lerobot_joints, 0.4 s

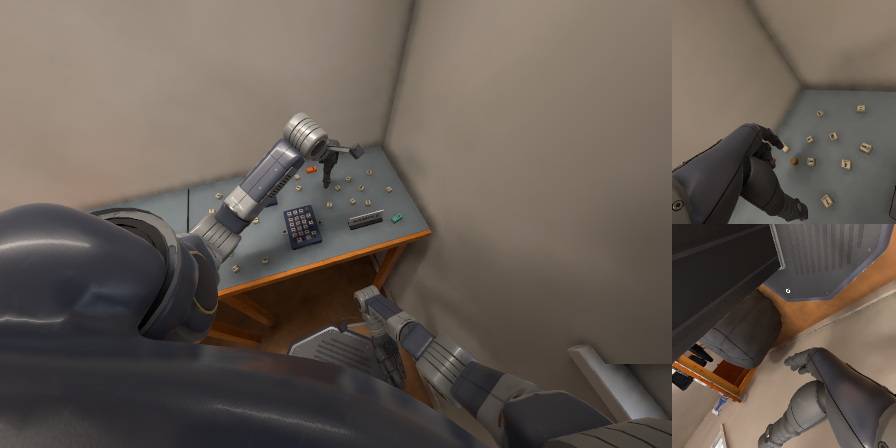R joints -29 20 -37 24 28 -109 8, 108 -149 656, -73 -62 27, -19 -19 -96, 96, tips 15 -12 123, 21 106 124, 4 106 125, -13 107 122, -28 104 102. L joints 41 43 -59 97 21 -85 31, 555 207 926, 0 0 -100, -100 -8 0, 58, tips 15 5 124, 15 -92 124, 6 -44 74, -10 -41 66, -22 -39 60. Torso joints 592. Base. Camera 97 24 1438, 49 18 -86, 34 -94 0
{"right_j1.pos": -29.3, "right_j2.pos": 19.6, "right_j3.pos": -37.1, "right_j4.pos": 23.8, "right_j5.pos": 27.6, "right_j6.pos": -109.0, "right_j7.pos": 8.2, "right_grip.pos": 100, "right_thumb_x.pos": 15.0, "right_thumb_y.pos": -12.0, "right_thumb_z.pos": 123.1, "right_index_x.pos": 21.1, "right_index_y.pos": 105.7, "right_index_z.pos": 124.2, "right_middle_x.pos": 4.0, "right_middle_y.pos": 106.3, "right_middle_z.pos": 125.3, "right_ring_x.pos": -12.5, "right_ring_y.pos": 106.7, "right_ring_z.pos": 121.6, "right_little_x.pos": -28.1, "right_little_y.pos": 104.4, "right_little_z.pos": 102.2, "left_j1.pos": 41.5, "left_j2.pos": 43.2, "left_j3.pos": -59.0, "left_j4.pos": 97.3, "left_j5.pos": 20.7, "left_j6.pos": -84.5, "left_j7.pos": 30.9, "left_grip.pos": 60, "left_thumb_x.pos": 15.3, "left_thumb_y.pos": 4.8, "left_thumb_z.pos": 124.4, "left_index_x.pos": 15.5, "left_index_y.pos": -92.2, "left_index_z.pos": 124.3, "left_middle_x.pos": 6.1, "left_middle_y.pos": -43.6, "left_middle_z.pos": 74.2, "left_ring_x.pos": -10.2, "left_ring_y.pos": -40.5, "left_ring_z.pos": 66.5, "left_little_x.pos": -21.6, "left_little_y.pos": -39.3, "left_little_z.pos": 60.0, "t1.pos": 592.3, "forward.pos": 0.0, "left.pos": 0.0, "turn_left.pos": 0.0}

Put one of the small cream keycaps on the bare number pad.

{"right_j1.pos": -29.3, "right_j2.pos": 19.7, "right_j3.pos": -37.1, "right_j4.pos": 23.8, "right_j5.pos": 27.6, "right_j6.pos": -109.0, "right_j7.pos": 8.2, "right_grip.pos": 100, "right_thumb_x.pos": 14.9, "right_thumb_y.pos": -12.0, "right_thumb_z.pos": 123.1, "right_index_x.pos": 21.1, "right_index_y.pos": 105.6, "right_index_z.pos": 124.3, "right_middle_x.pos": 3.9, "right_middle_y.pos": 106.3, "right_middle_z.pos": 125.3, "right_ring_x.pos": -12.6, "right_ring_y.pos": 106.7, "right_ring_z.pos": 121.6, "right_little_x.pos": -28.2, "right_little_y.pos": 104.3, "right_little_z.pos": 102.2, "left_j1.pos": 33.4, "left_j2.pos": 41.5, "left_j3.pos": -58.4, "left_j4.pos": 96.1, "left_j5.pos": 6.0, "left_j6.pos": -92.7, "left_j7.pos": 51.5, "left_grip.pos": 33, "left_thumb_x.pos": 15.9, "left_thumb_y.pos": -13.8, "left_thumb_z.pos": 109.1, "left_index_x.pos": 16.6, "left_index_y.pos": -72.9, "left_index_z.pos": 107.9, "left_middle_x.pos": 6.0, "left_middle_y.pos": -43.6, "left_middle_z.pos": 74.1, "left_ring_x.pos": -10.3, "left_ring_y.pos": -40.6, "left_ring_z.pos": 66.5, "left_little_x.pos": -21.3, "left_little_y.pos": -39.4, "left_little_z.pos": 59.9, "t1.pos": 592.3, "forward.pos": 0.0, "left.pos": -0.3, "turn_left.pos": 0.0}
